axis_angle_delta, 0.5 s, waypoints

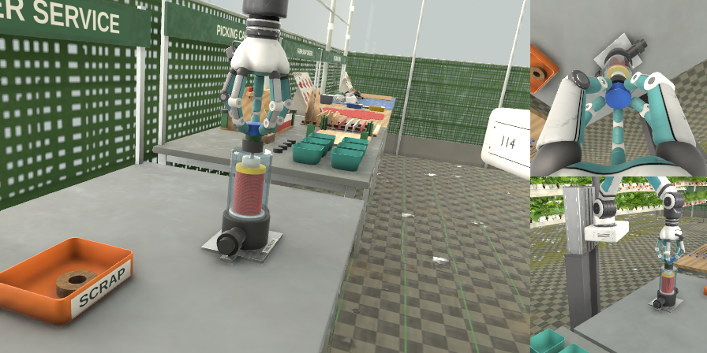R 470 -319 236, 0 0 -100, -91 42 0, 43, tips 0 -30 145, 27 -10 146, 16 23 146, -18 23 145, -28 -10 146. Base. Camera 545 454 353, -13 -96 -27, -99 11 9

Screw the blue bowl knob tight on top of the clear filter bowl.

position: 0.0 0.0 0.0; rotation: 0.01 0.05 1.00 1.9; gripper: 5.7; thumb: 0.0 -0.6 0.1; index: 0.8 -0.2 0.0; middle: 0.6 0.6 0.0; ring: -0.3 0.6 0.1; little: -0.6 -0.2 0.0
base: 0.0 0.0 0.0
